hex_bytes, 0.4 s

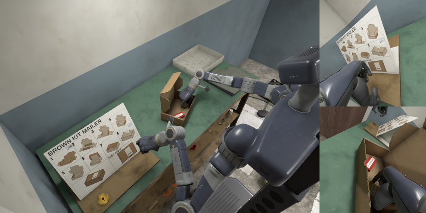R 168 989 912, 0 100 0, -82 0 -58, 26, tips 15 18 124, 15 73 126, 7 45 62, -10 43 55, -22 42 51. L -72 877 507, -10 99 3, 98 11 -16, 21, tips 16 -21 106, 17 -71 107, 6 -43 74, -10 -40 65, -21 -39 59. Base. Camera 1840, -1 74 67, 100 1 0

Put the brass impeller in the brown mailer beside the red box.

80680777F800800800A738007EB7FF80083D8007FA7F786C8077F08578007EC84F43057188675B7BC4C1C907FD7F38008027F17FE80080080080480280C800800800800800800
